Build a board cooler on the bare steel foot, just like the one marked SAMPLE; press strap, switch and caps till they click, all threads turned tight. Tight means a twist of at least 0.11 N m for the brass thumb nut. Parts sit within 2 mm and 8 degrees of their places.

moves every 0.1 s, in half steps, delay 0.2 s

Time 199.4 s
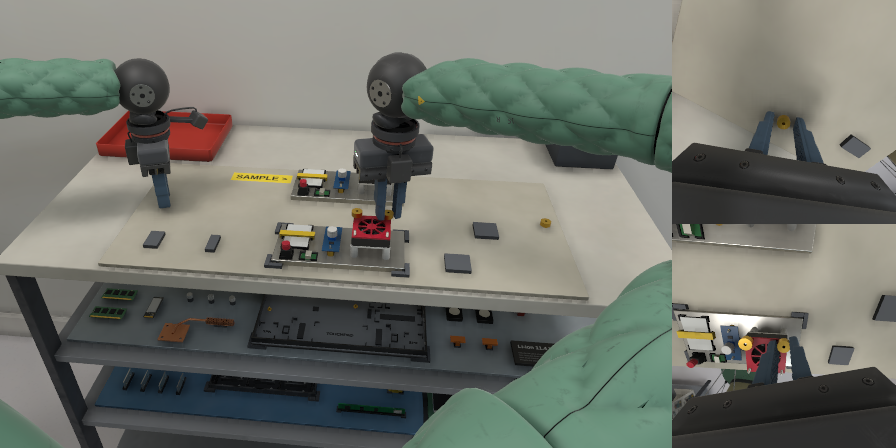C535 R521626436499600500598501519016e606553343 L422639467500600500526500403029e306571418

R500498500500508500500e494500510
R500498500500546500500e491492511
R500498500500588500500
R500498500500608500500e492492509
R501498498500616500500
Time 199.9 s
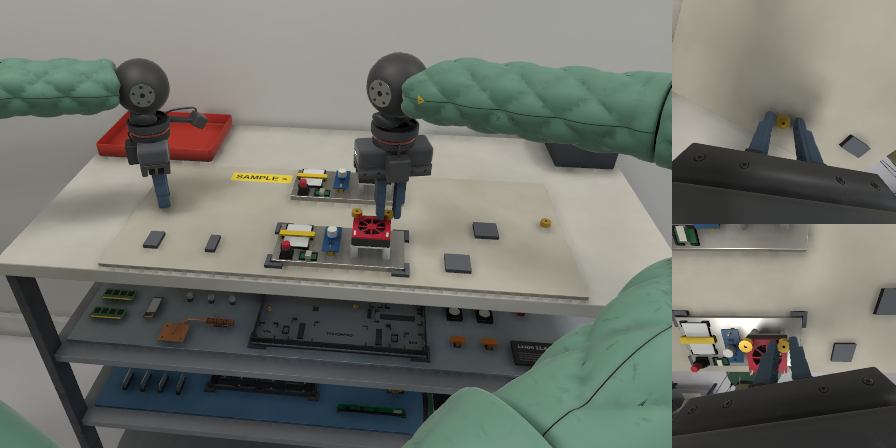C535 R521626436499600500600501505016e606551343 L422639467500600500526500403029e306571418

R501498498500614500500e489486510
R501498498500614500500
R501498498500612500500e488482509
R501498498500614500500
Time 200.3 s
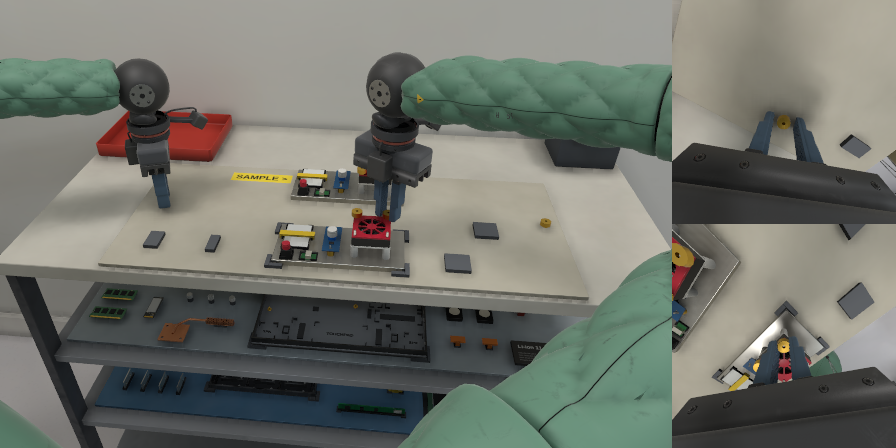C535 R521626436499600500572501431016e605548343 L422639467500600500526500403029e306571418

R501498498501614498500
R501498498501614498500e486484512
R501498498500612500500
R502498497500614500500e487482511
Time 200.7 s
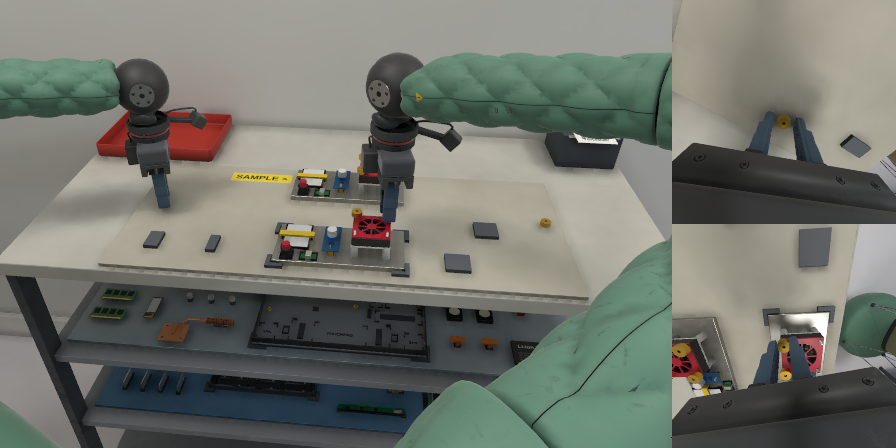C535 R521626436500600501497501400016e604544343 L422639467500600500526500403029e306571418

R502498497500614500500
R502498497500616500500e484480511
R502498497500614500500
R502498497500612500500e481476512
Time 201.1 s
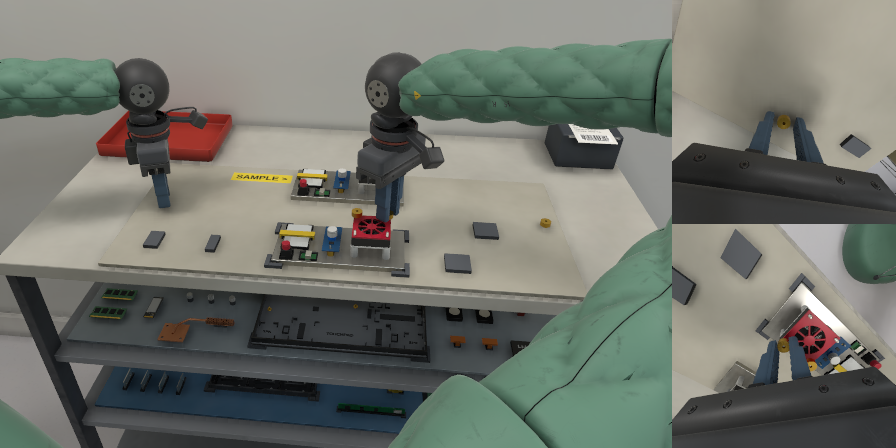C535 R521626436500600500425501434016e602539343 L422639467500600500526500403029e306571418

R502498497500614500500
R500496496500616500500
R500496496500614500500e480480514
R500496496500614500500
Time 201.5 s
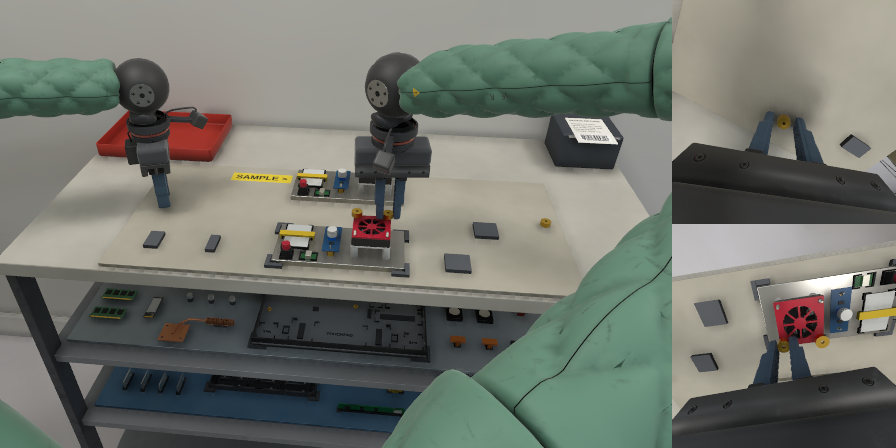C535 R521626436500600500401500512016e599534343 L422639467500600500526500403029e306571418

R500496496500614500500e478476513
R500496496499614502500e476474513
R499496497499616502500
R499496497498618499500
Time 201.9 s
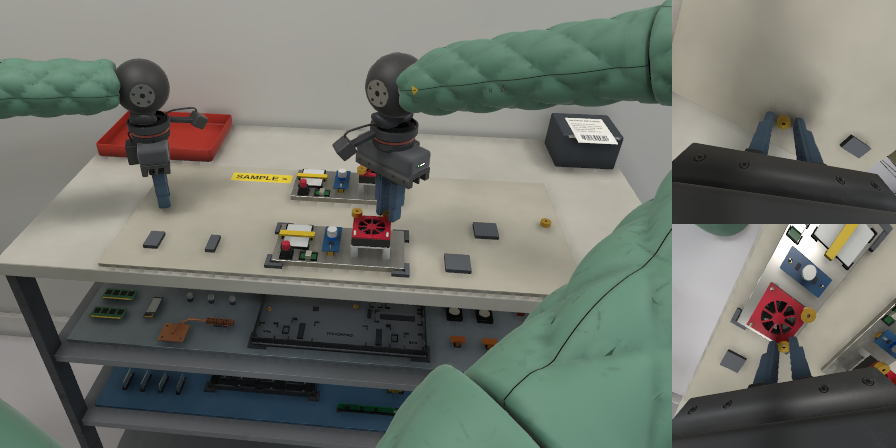C535 R522626436500600500442500581016e596528342 L422639467500600500526500403029e306571418

R499496497498618499500e467466516
R501496498500606500500
R501496498500570500500
R501496498500526500500
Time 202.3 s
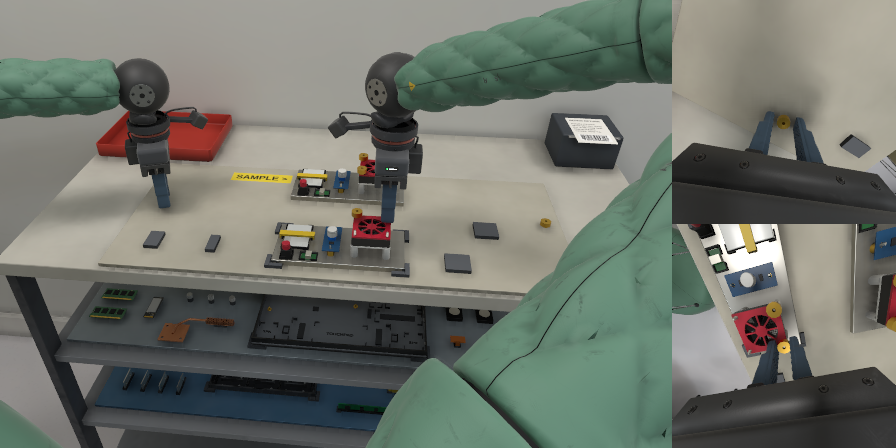C535 R521626436500600499521501598017e592520343 L422639467500600500526500403029e306571418

hold
hold
R501496498500502500510
R501496498500502500508
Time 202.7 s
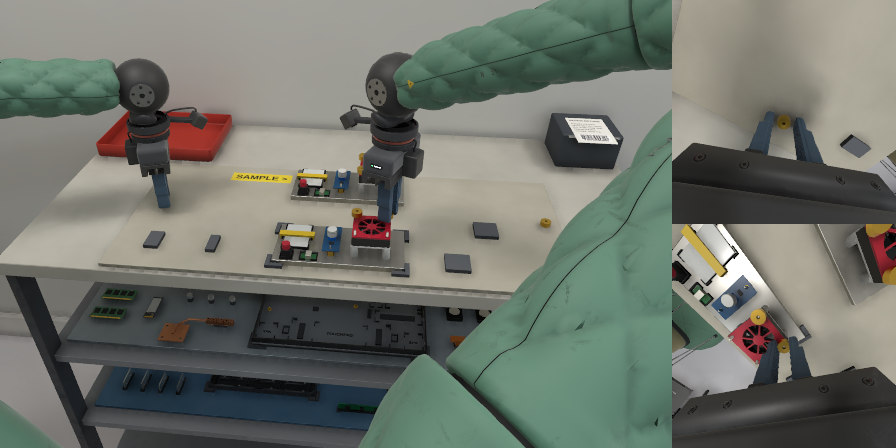C535 R521626436500600499549501587016e589517343 L422639467500600500526500403029e306571418

hold
hold
R500498496500492500500
R500498496500456500500
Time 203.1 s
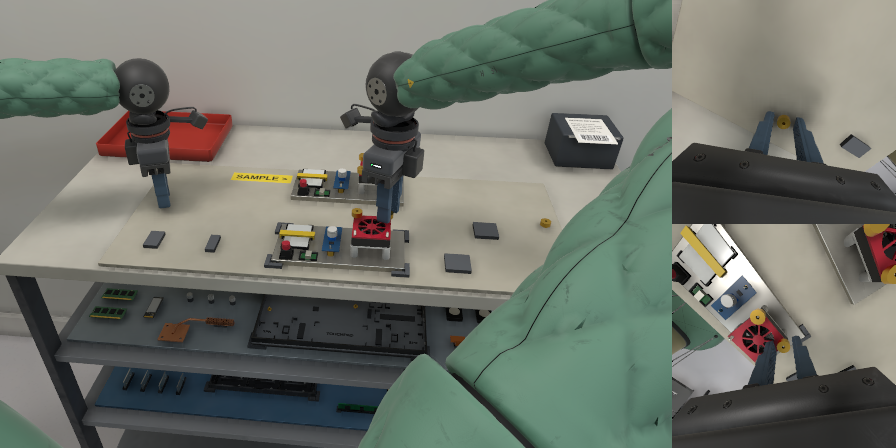C535 R521626436500600499550501587024e589517343 L422639467500600500526500403029e306571418

R501498498500418500500
R501498498500396500500e518542513
R501498498500394500500
R501498498500392500500e516540512
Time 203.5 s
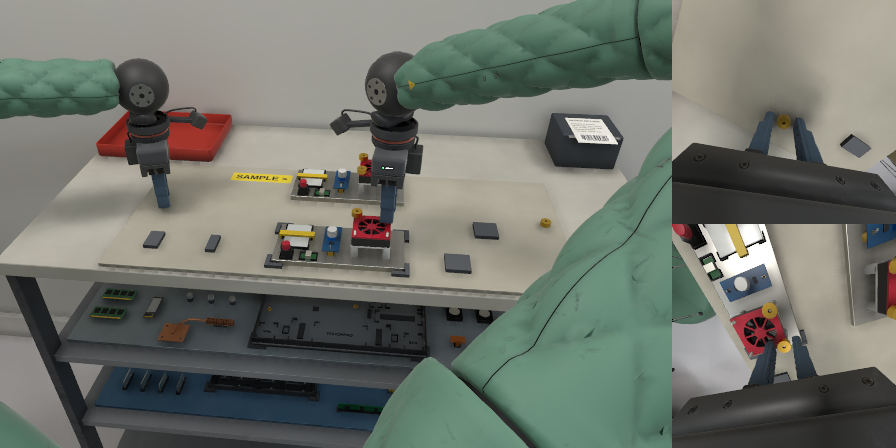C535 R522626436500600499512501599024e592521343 L422639467500600500526500403029e306571418

R499498497500394500500
R499496497500396500500e512536512
R499498497499400502500
R501498498502434501500
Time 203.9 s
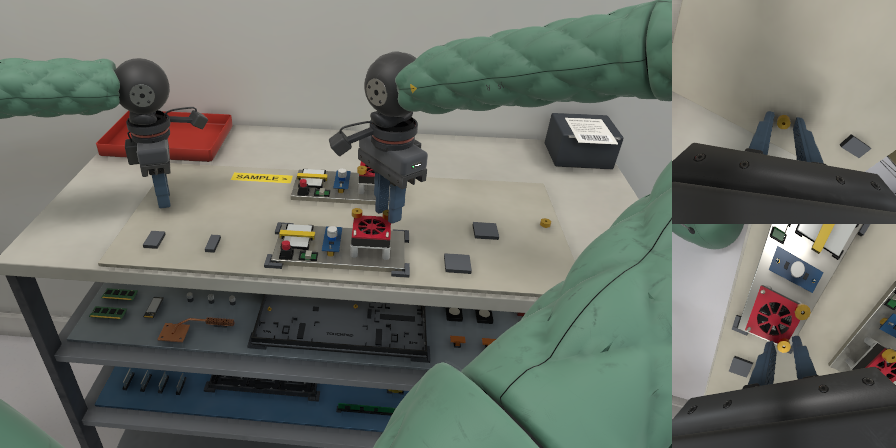C535 R521626436501600499438501579024e596527343 L422639467500600500526500403029e306571418

R501498498502476501500
hold
hold
R501498498500500500483
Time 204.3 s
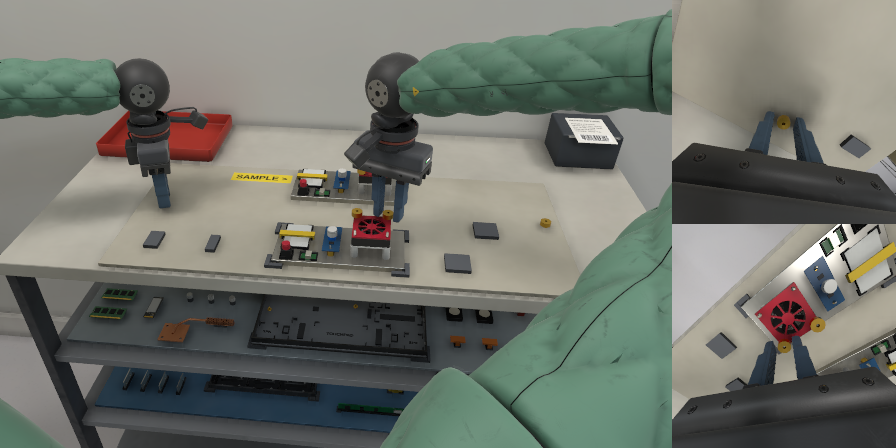C535 R522626436500600500413500549024e598532342 L422639467500600500526500403029e306571418

hold
hold
hold
R499498497500508500500
R499498497500544500500e485488514
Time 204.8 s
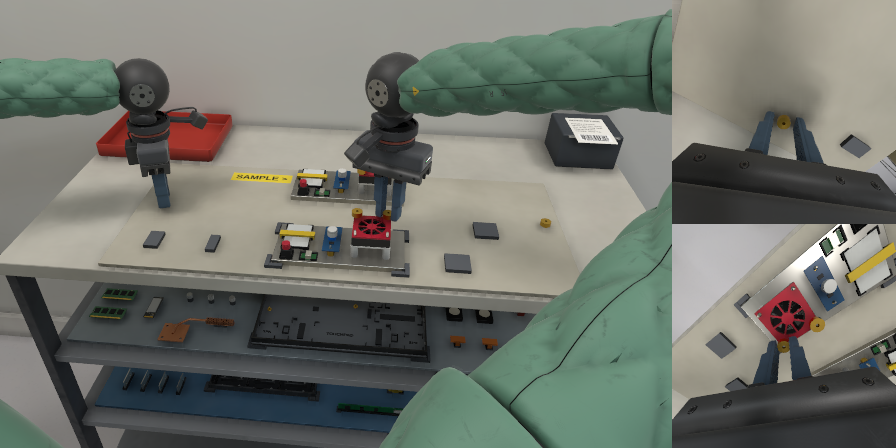C535 R522626436500600500413500549016e598532343 L422639467500600500526500403029e306571418

R499498497500576500500
R501496498500558500500
R501496498500524500500
hold
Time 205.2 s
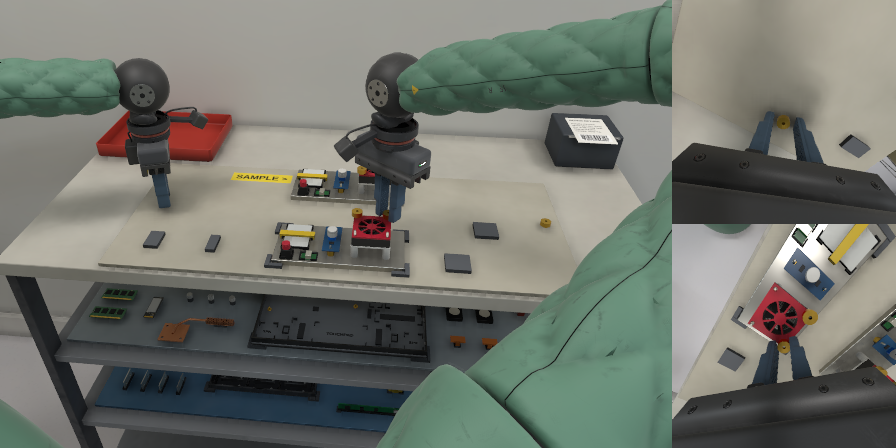C535 R521626436500600500434500575017e597529343 L422639467500600500526500403029e306571418

hold
R501496498500500500511 L501496498502498501479
hold
L499496497500500500500
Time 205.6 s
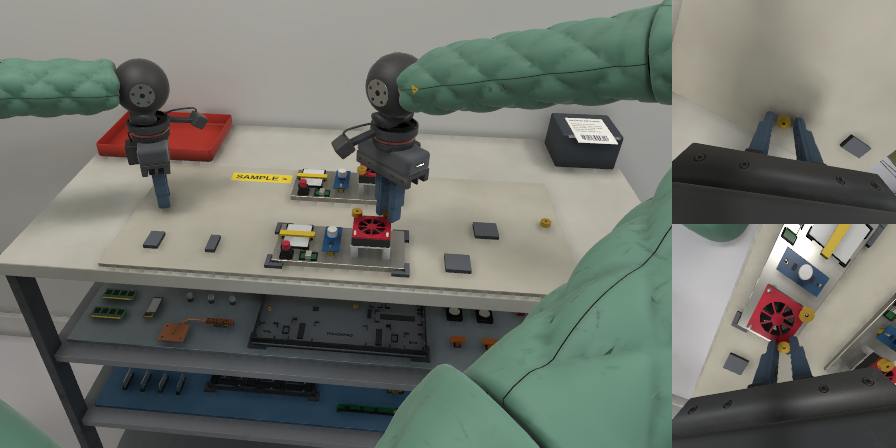C535 R521626436500600499438500578017e597528343 L422639467500600500526500403029e306571418

L499498497
hold
hold
R499478497 L510478494500498500500
R504460498 L522460487500492500500
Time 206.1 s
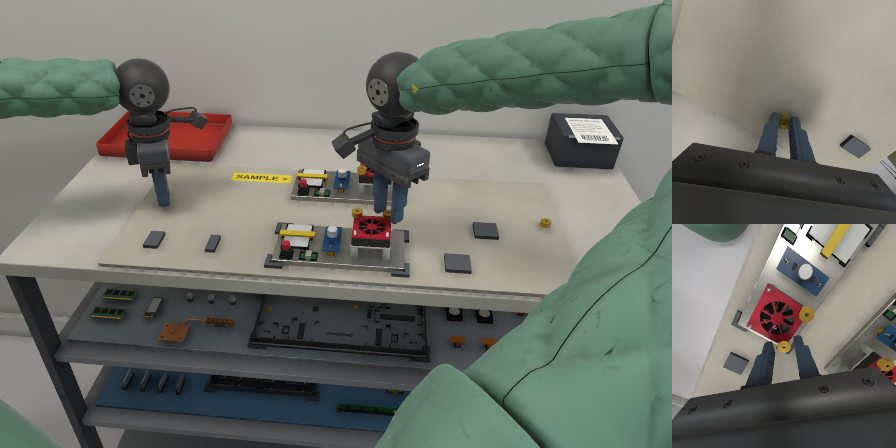C535 R522626436500600499438500578028e597528343 L422639467500600500526500404016e306571418

R518454501501488498500 L548450475500466500500e537480520
R536462503500470500500 L568452464500438500500e555476528
R550472506500448500500 L583456458499424502500e567472533
R559484510500432500500 L586462458500422500500e576474533
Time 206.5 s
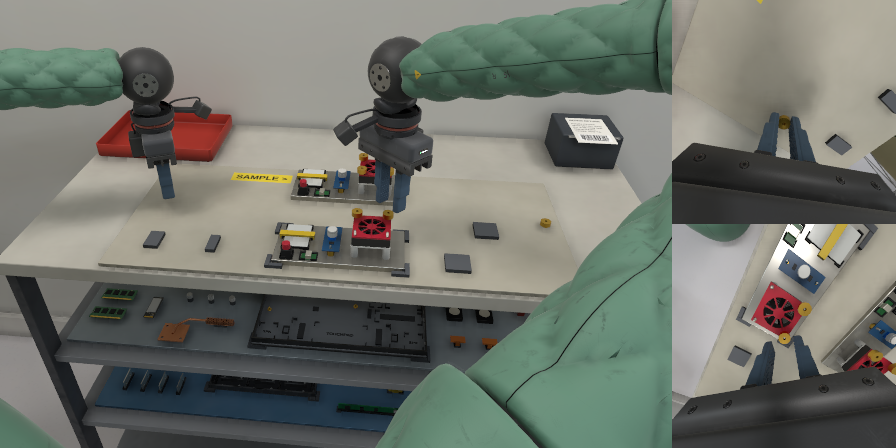C535 R523620436500600500435501576028e597527340 L427633465500600500537500407016e309568419

R564492510500426500500 L586470458500422500500e577476532
R562496509500424500500 L586470458500422500500e578478530
R562496509500422500500 L587472456500422500500e580482529
R562500509500422500500 L585474455501422498500e582480526
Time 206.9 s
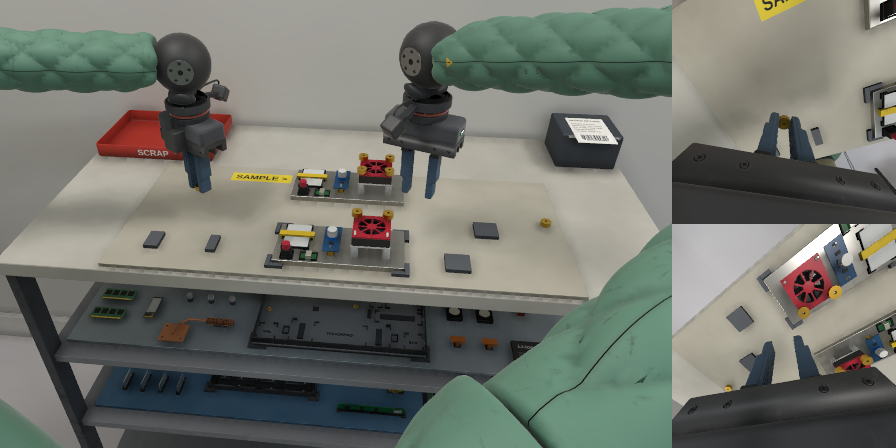C535 R535616438500600499408501540028e603532335 L444625456500600500581500442016e322561425

R564502510501420498500 L588478454501420498500e584474522
R564502510503420499500 L588480454500420500500e590476521
R562502509500422500500 L588482454498422499500e589480518
R560506508500424500500 L584482457501424498500e587480514
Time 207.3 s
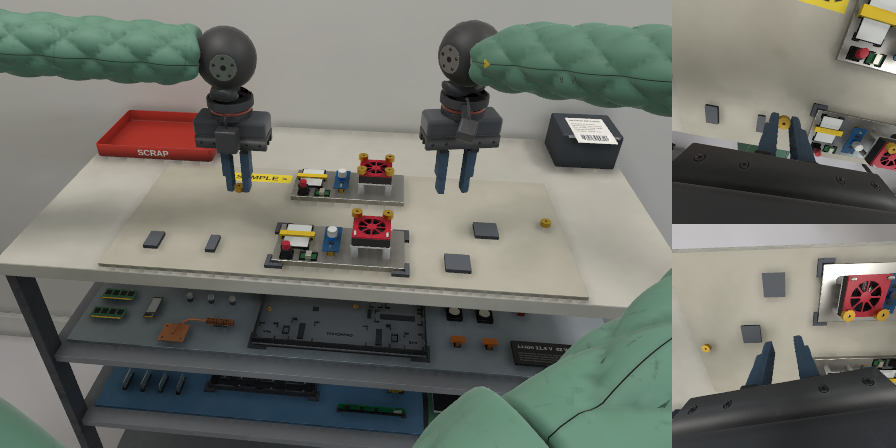C535 R548617441500600500401500483028e608538331 L463620447500600500600500495016e338554430

R557506510501422498500 L584484457501422498500e589480511
R559506510501422498500 L585488455501422498500e593480508
R561510511500422500500 L588492454501422498500e597478504
R561510511500420500500 L588494454500422500500e598482503
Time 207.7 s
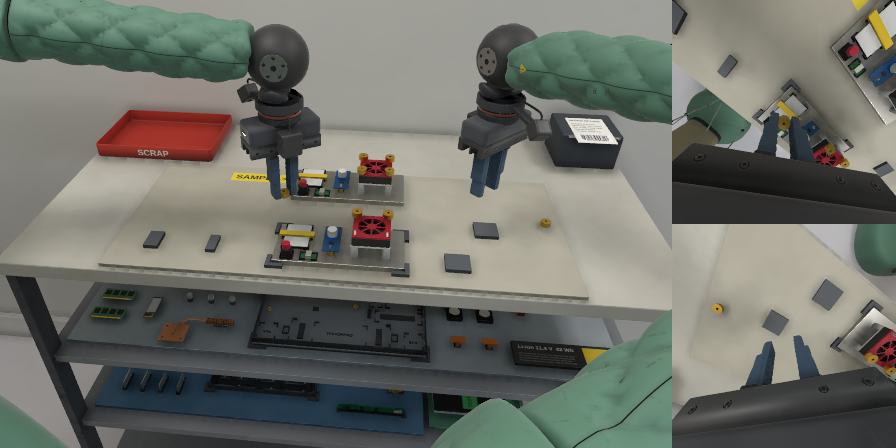C535 R562618443500600500427500432028e612544327 L482617438499600500586501551016e357547432

R559514510500422500500 L580502459500434500500e592492501
R558514509501422498500 L568510464501450498500e582500500
R556518508501420498500 L549516473499470497500e562510502
R555522509500422500500 L525518485
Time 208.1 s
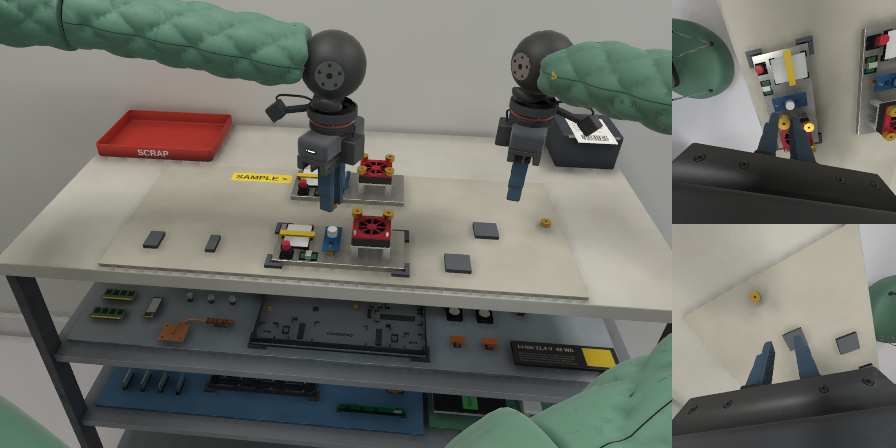C535 R576621445500600500475500403028e614550325 L501617429499600500548501588016e376542432

R552526510500428500500e501526514 L506516494
R544532508501438498500 L499512497
R533530503501462498500 L497508498
R518526501500486500500 L499504497
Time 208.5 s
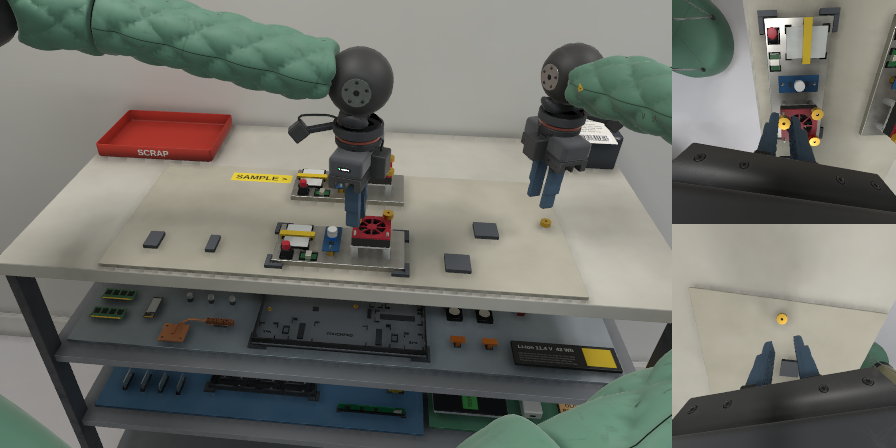C535 R588627448499600500531500405028e616555324 L508621425500600499536500593016e383542432

R507514500 L498500499
hold
L497498498
hold
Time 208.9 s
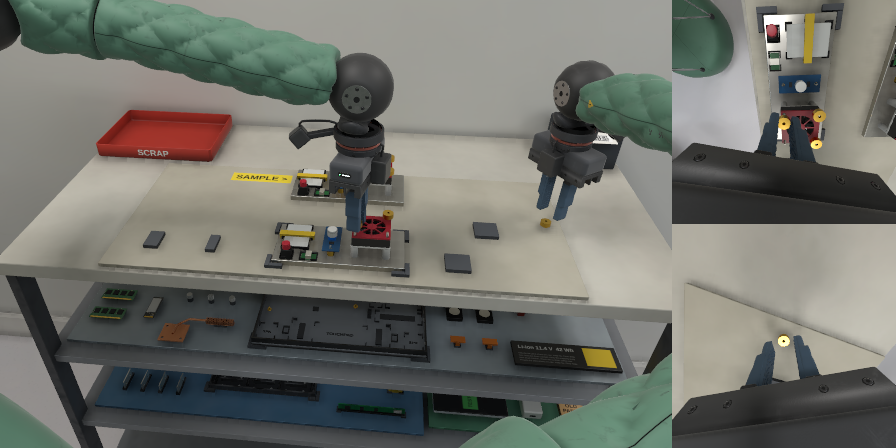C535 R593633448499600500547500412028e617558324 L508622425500600499536500593016e383543432

hold
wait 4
R496494500 L496496500
hold
hold
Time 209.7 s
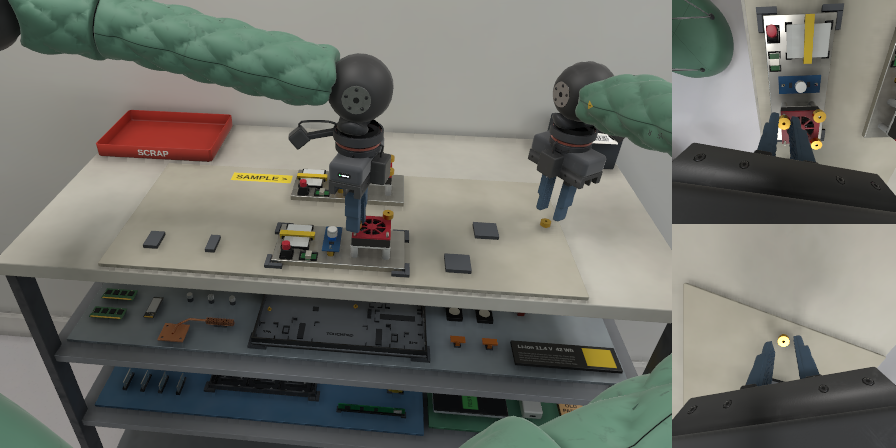C535 R593633448500600500547500411028e617558324 L508623425500600499536500593016e383543432

hold
hold
hold
R497496498
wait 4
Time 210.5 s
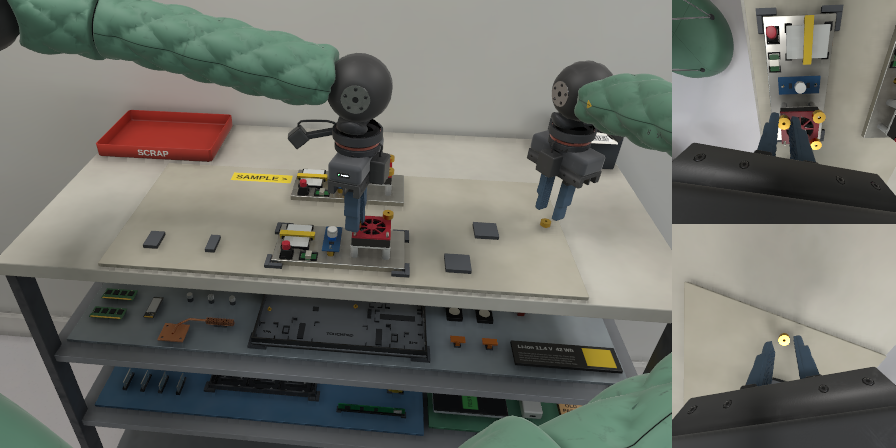C535 R592633448500600500547500411028e617558325 L508623425500600499536500593016e383543432

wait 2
R497508498 L497502498
R496518495 L497506498
R498524496 L497508498
R498520499 L498508499
R497512498 L498506499
R497504498 L498504499502508501500
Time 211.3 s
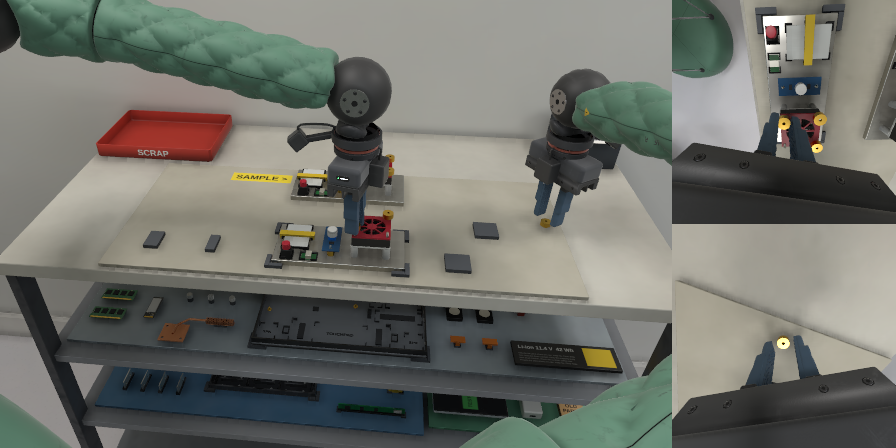C535 R592637448500600500547500411028e617559325 L508624425500600499536500593016e383544432

L497500498502546501500
L498500499500588500500e507534509
L497500498500610500500
L497500498500616500500e506540510
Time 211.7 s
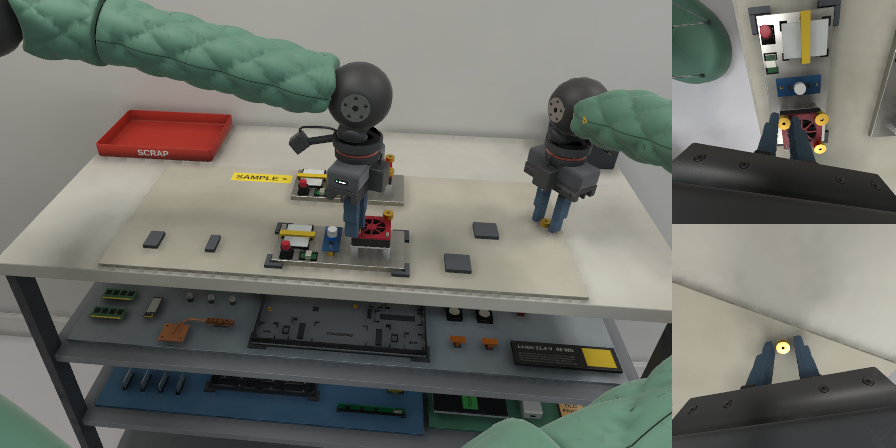C535 R592639448500600500546500411028e617560325 L508625425500600500548500588016e383546433

L498500499500616500500
L498500499500616500500e507536509
L497500498498614499500
R498496499 L497498498500614500500e508536507
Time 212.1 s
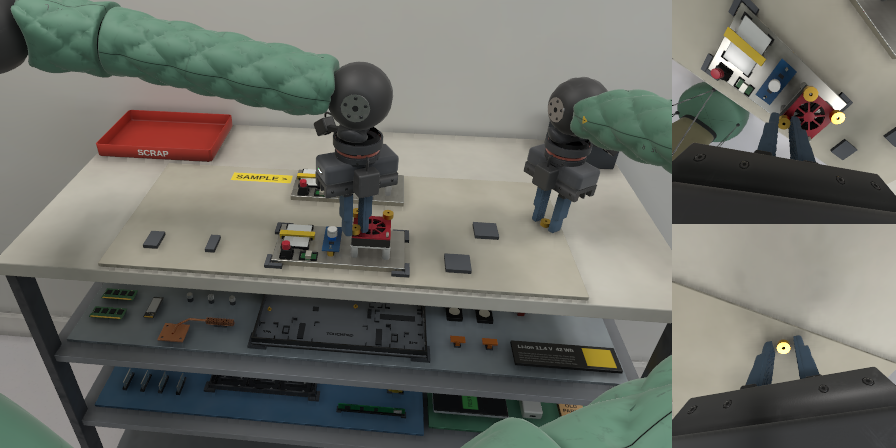C535 R592639448500600500547500411028e617560325 L508625425500600500597500525016e383552435

L497498498500616500500
L497498498500616500500e509530505
L497498498500614500500
L497498498500614500500e509530505
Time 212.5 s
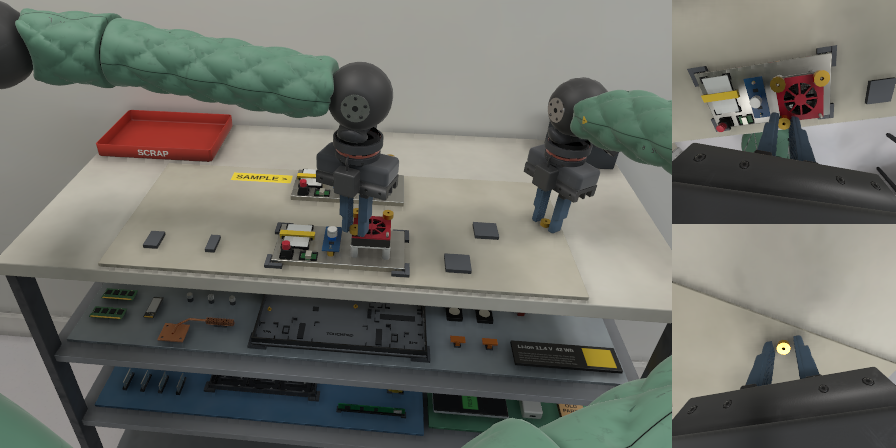C535 R592639448500600500547500411028e617560325 L508625425500600500584500445016e382557436

L497498498500614500500
L497498498500614500500e510526503
Re493502516 L497498498500612500500
L497498498500612500500
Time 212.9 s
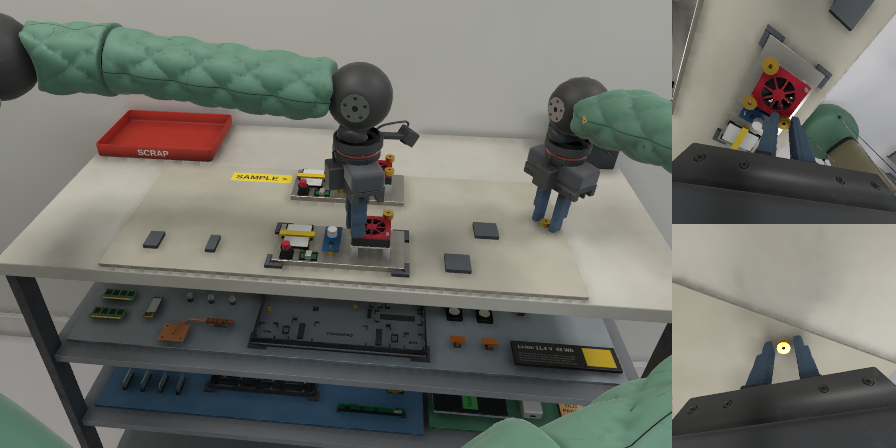C535 R592639448500600500547500411028e617560325 L508625425500600500514500401016e382562437

L497498498500616500500e510526503
L497498498500612500500
L497498498500614500500e512524503
L497498498500612500500
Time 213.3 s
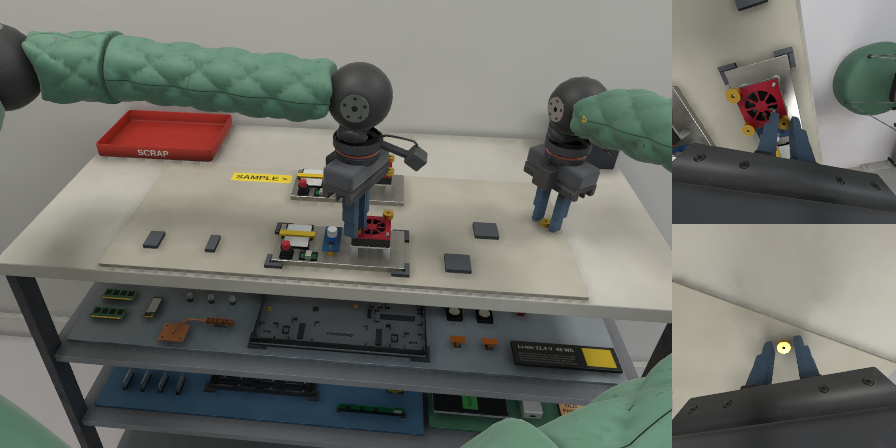C535 R592639448500600500547500411028e617559325 L508625425500600500437500423016e382565437

L497498498500612500500e511520502
L497498498500614500500
L497498498500614500500e511520502
L497498498500614500500
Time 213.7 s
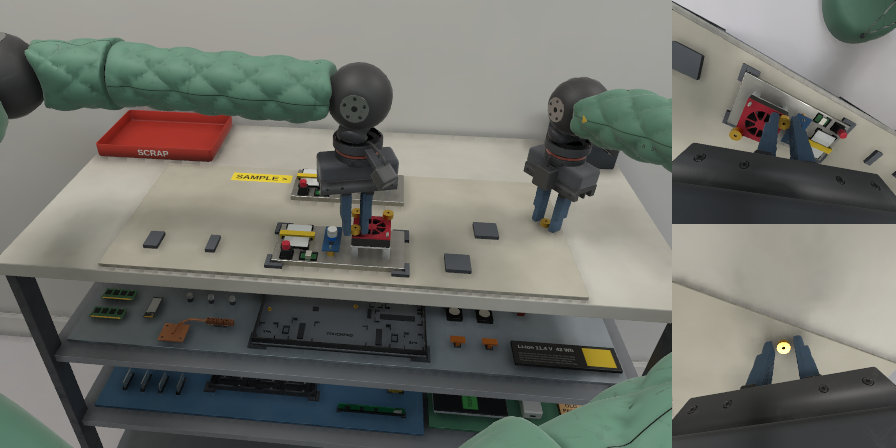C535 R592639448500600500547500411028e617559325 L508625425500600500400500495016e382568437

L497498498500612500500e506516501
L497498498500614500500
L497498498500612500500
L497498498500606500500e506518501
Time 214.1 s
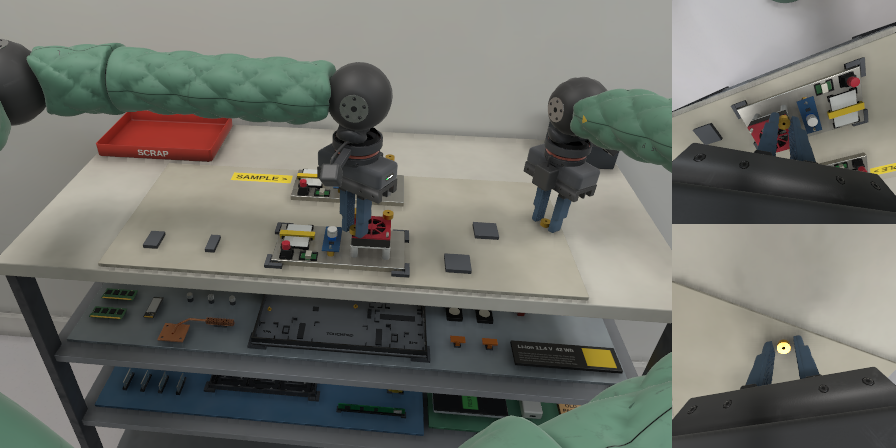C535 R592639448500600500547500411028e617559325 L508625425500600500429500571016e382571438

L498498499500566500500
L497498498500524500500
hold
hold
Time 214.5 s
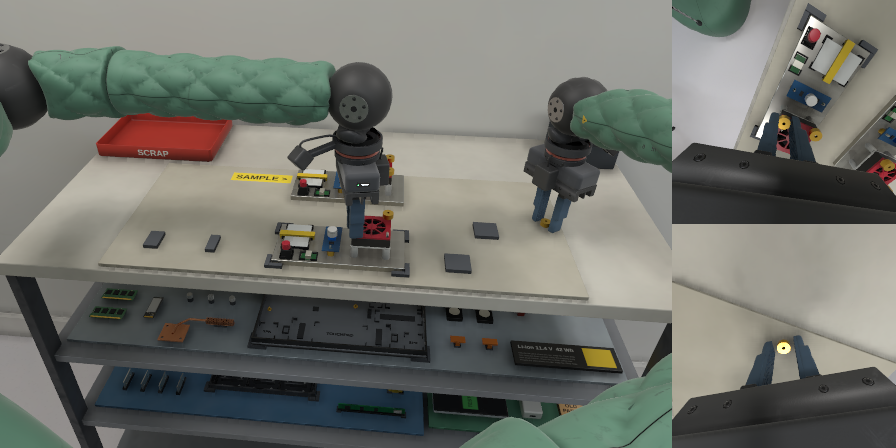C535 R592639448500600500547500411028e617559325 L508625425500600500491500600016e382572438

hold
L497498498500500500510
L497498498500500500508
hold
hold
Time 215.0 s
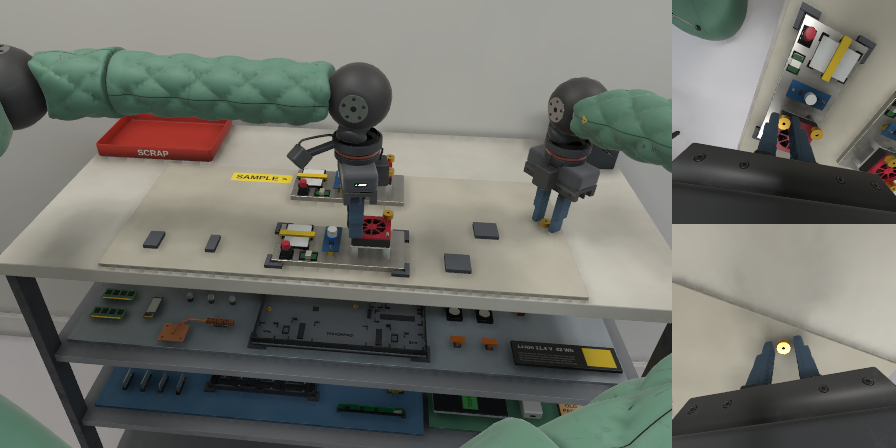C535 R592639448500600500547500411028e617560325 L508625425500600500494500600024e382573438

L498496499500474500500
L499496497500430500500
L499496497500398500500e507496500
L498498499500388500500
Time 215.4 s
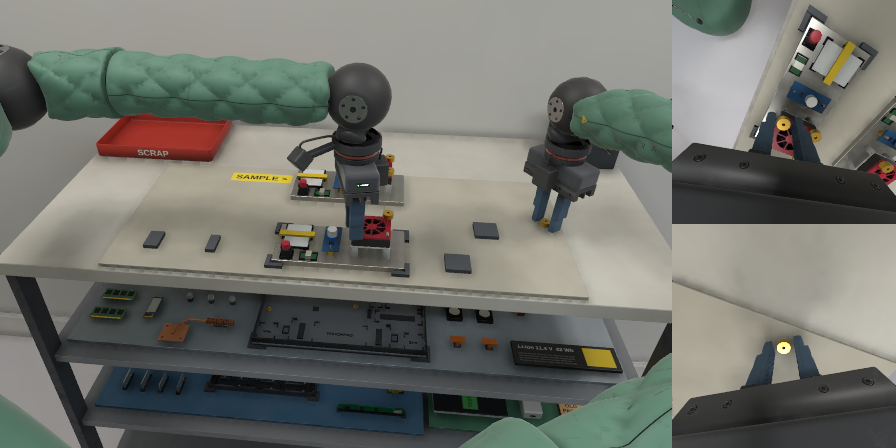C535 R592639448500600500547500411028e617560325 L508626425500600500480500598024e382573438

L497496501500384500500
L498498499500386500500e507498500
L498496499500386500500
L499496497500386500500e513490498
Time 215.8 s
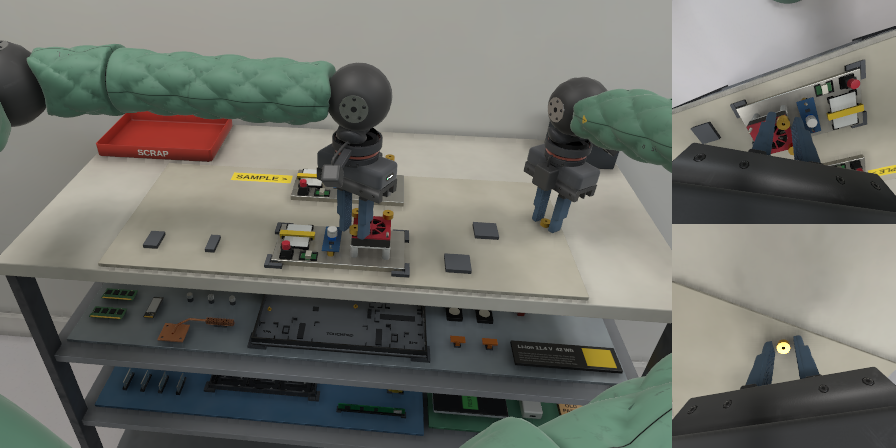C535 R592639448500600500547500411028e617559325 L508626425500600500415500553024e382571438

L497498498500386500500
L497496498502386501500
L497496498500386500500e510494499
L498496499500384500500
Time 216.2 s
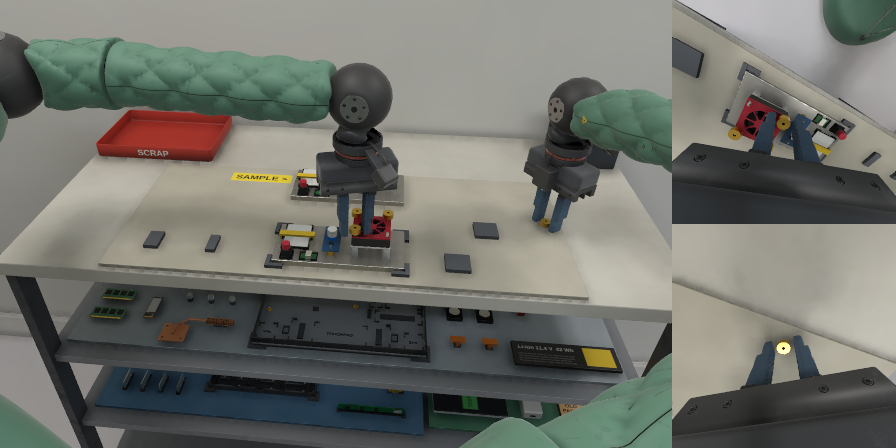C535 R592639448500600500547500411028e617560325 L508626425500600500404500472024e382568437

L498498499500388500500e510494499
L499498497500388500500
L498496499500388500500e508490498
L497496498500388500500
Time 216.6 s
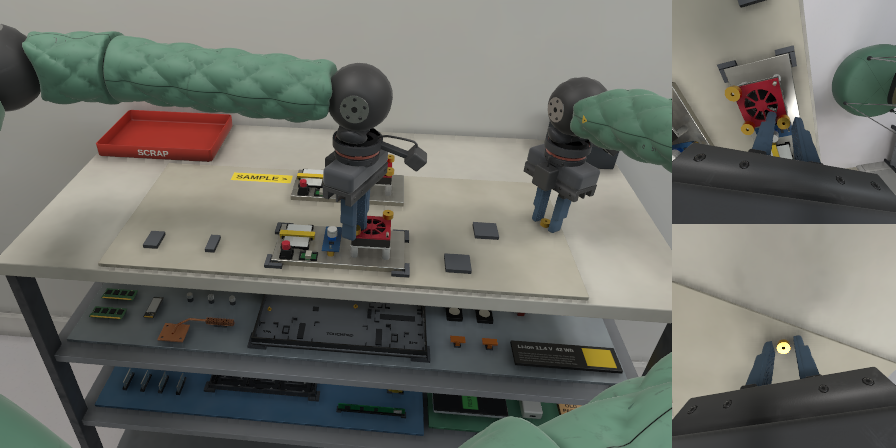C535 R592639448500600500547500411028e617559325 L508626425500600500457500410024e382565437

L497496498500386500500e508488498
L498498499500384500500
L498496499500384500500e511486497
L498498499500386500500
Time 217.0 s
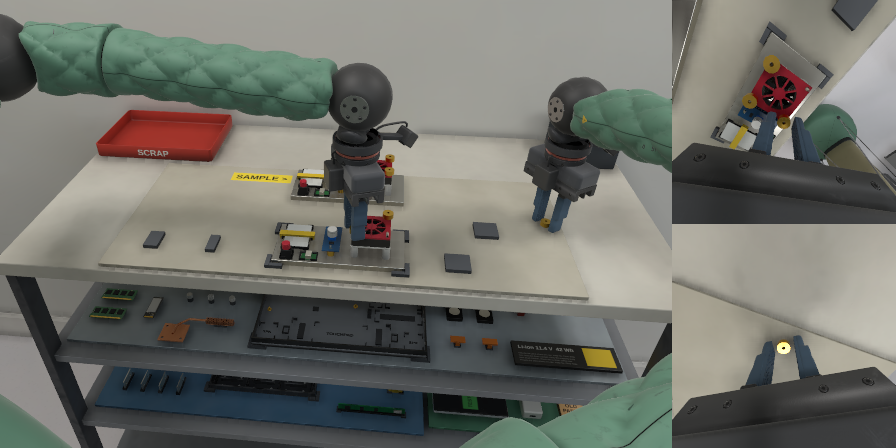C535 R592639448500600500547500411028e617560325 L508626425500600500537500407024e382561436

L498496499500388500500
L497496498500386500500e511488497
L497496498501386498500
L498496499501386498500e509484496
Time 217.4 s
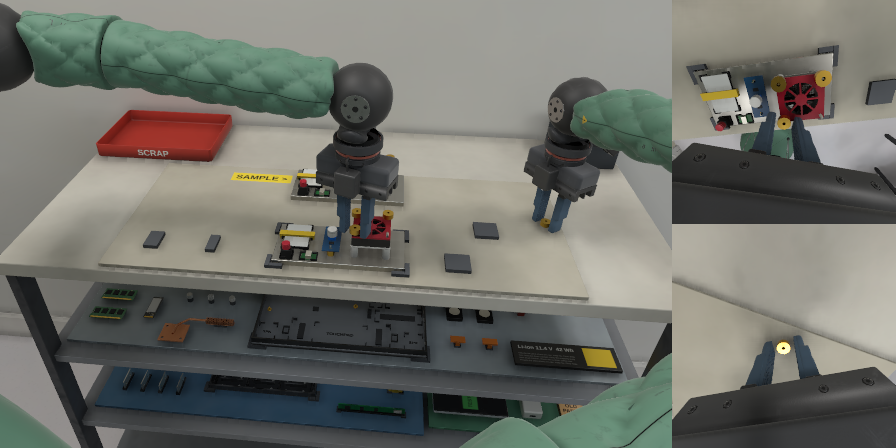C535 R592639448500600500547500411028e617559325 L508626425500600499594500465024e382557436

L498498499500386500500
L498496499500388500500e515482495
L498496499500412500500
L497496498500454500500
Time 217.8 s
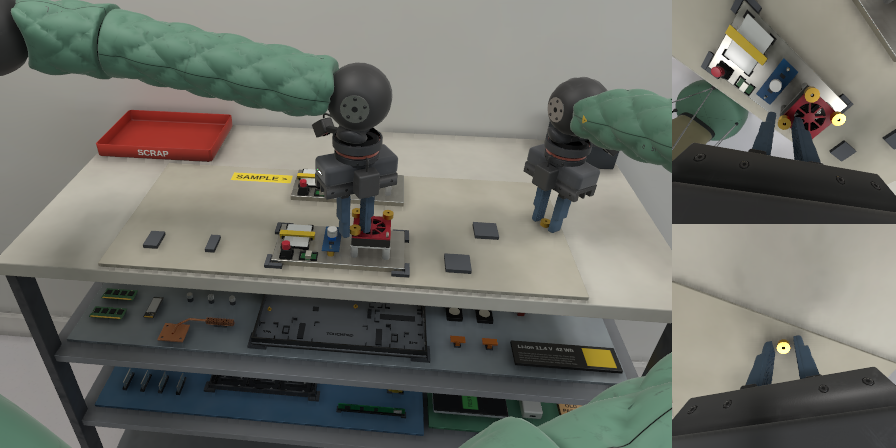C535 R592639448500600500547500411028e617559325 L508626425500600500589500546024e383552435

hold
hold
hold
L499496497500500500483
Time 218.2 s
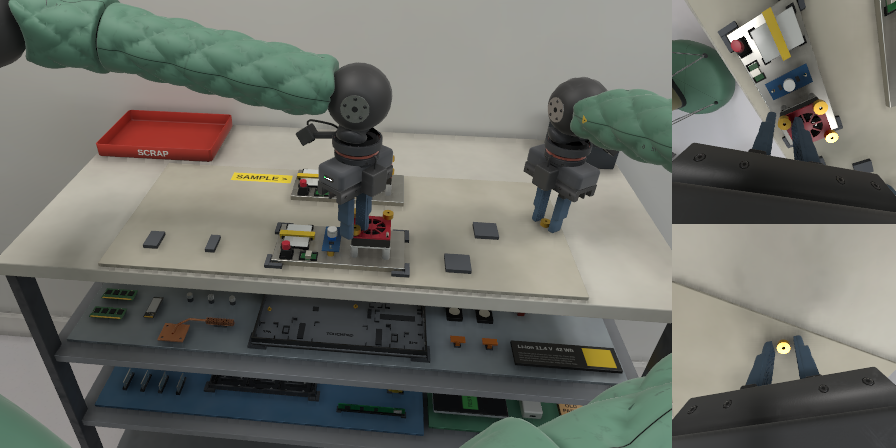C535 R592639448500600500547500411028e617559325 L508626425500600500571500571024e383549434

hold
hold
hold
L497498498501526498500
L497498498501570498500e506526506
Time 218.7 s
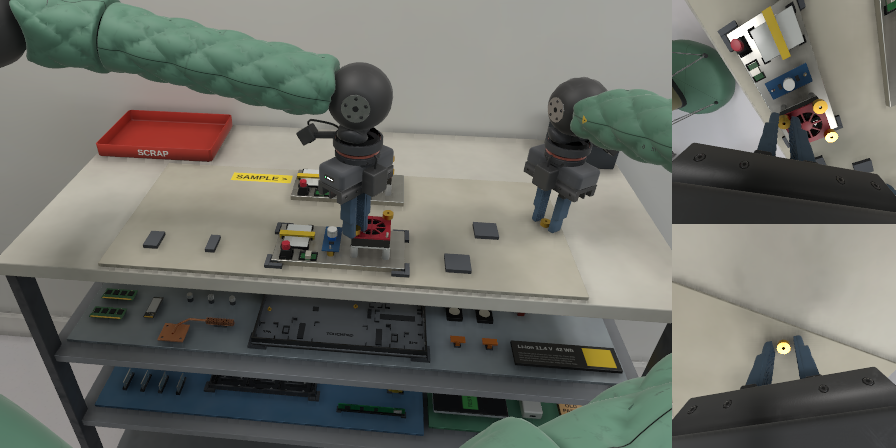C535 R592639448500600500547500411028e617559325 L508625425500600500571500571016e383549434

L497498498500600500500
L497498498500610500500e507536509
L497498498500614500500
L497498498500614500500e508534507
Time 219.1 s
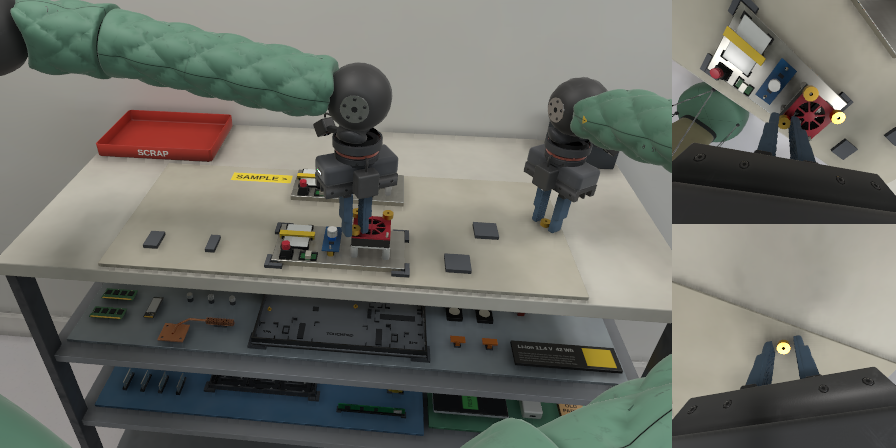C535 R592639448500600500546500411028e617560325 L508625425500600500597500525016e382552434

L497498498500614500500
L497498498500612500500e509530505
L497498498500612500500
L497498498500614500500e509530505
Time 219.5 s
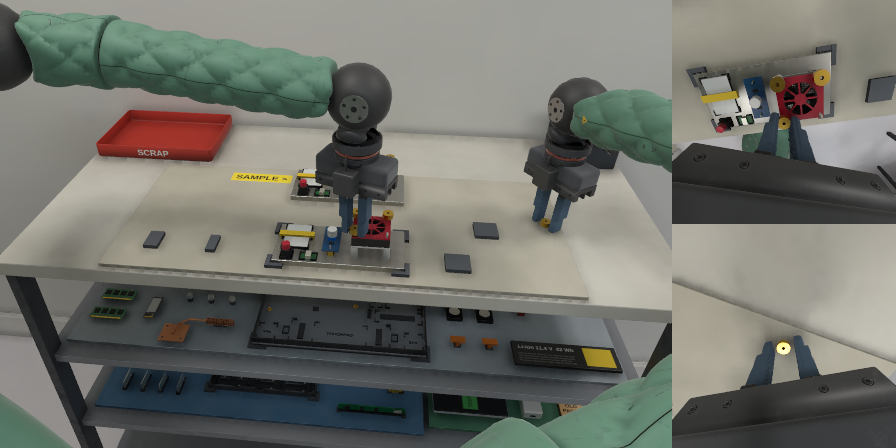C535 R592639448500600500546500411028e617560325 L508626425500600500583500445016e382557436

L497498498500612500500
L497498498500612500500e514526504
L497498498500616500500
L497498498500614500500
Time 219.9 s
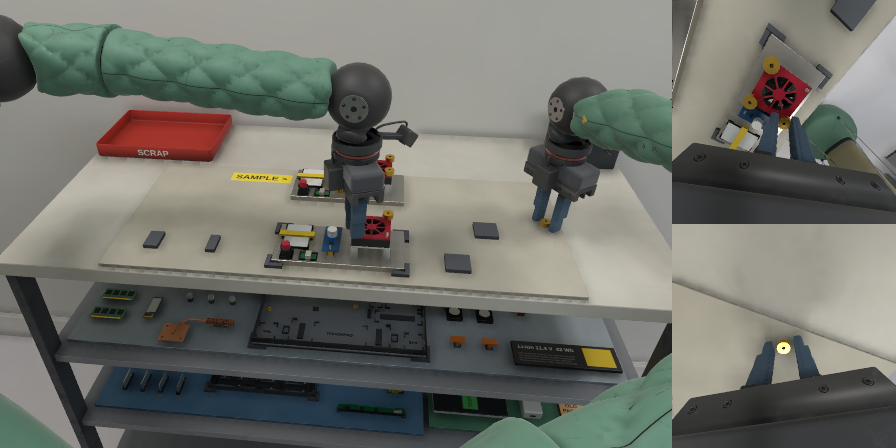C535 R592639448500600500547500411028e617559325 L508626425500600500515500401016e382561436

L497498498502612501500e512524503
L497496498500614500500
L497496498500614500500e508522502
L497496498500614500500
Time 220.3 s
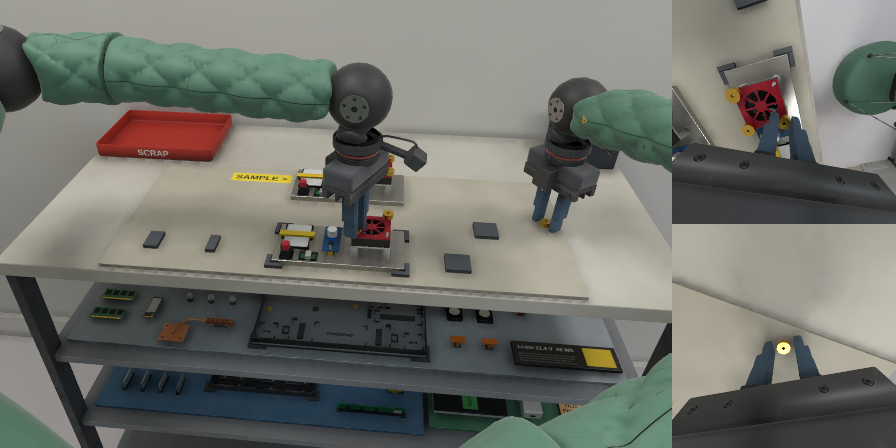C535 R592639448500600500547500411028e617559325 L508626425500600500437500423016e382565437

L497496498500612500500e511518502
L497496498500614500500
L497496498500612500500e506516501
L497496498500612500500
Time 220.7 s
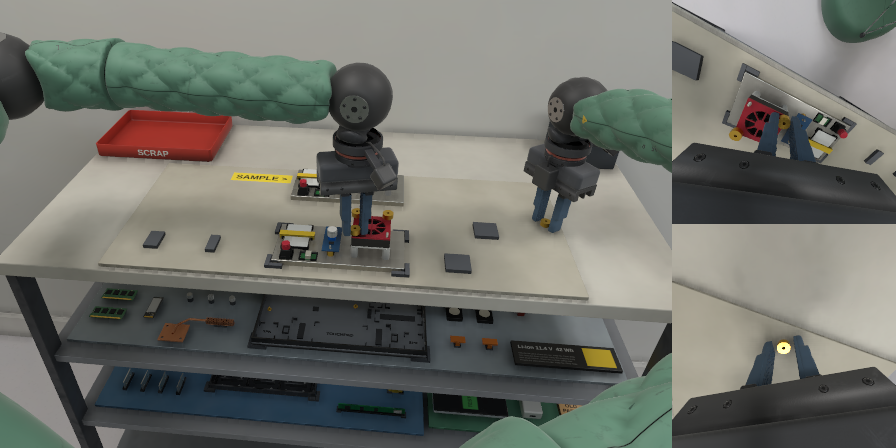C535 R592639448500600500547500411028e617559325 L508626425500600500400500496016e382568437

L497496498500614500500
L497496498500614500500e511520502
L497496498500614500500
L497496498500614500500e509514501
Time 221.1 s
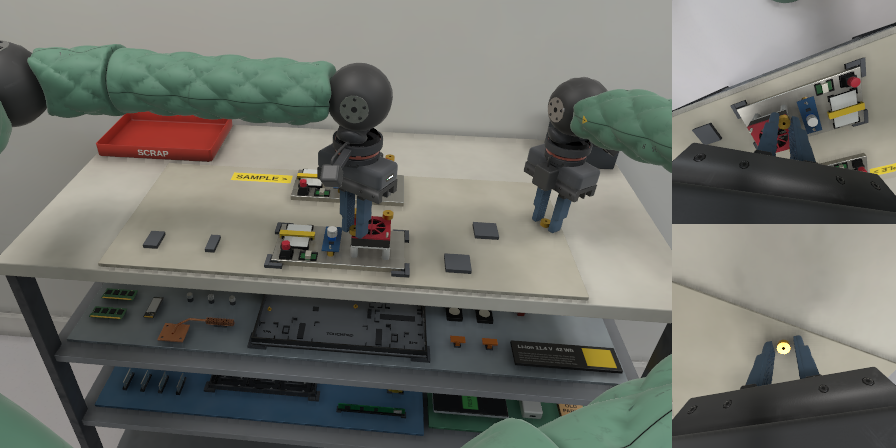C535 R592639448500600500547500411028e617560325 L508626425500600500429500570016e382571438

L497496498500588500500
L497496498500544500500
hold
hold
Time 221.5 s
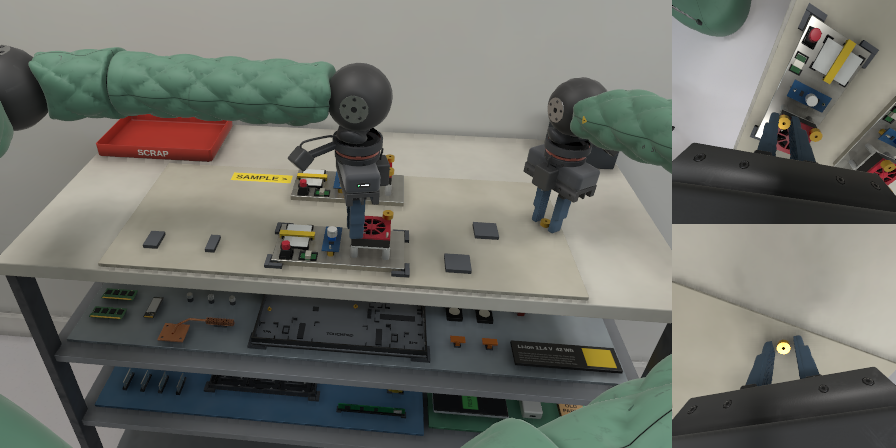C535 R592639448500600500547500411028e617560325 L508626425500600500492500600016e382573438

L497496498500500500510
L497496498500500500508
hold
hold
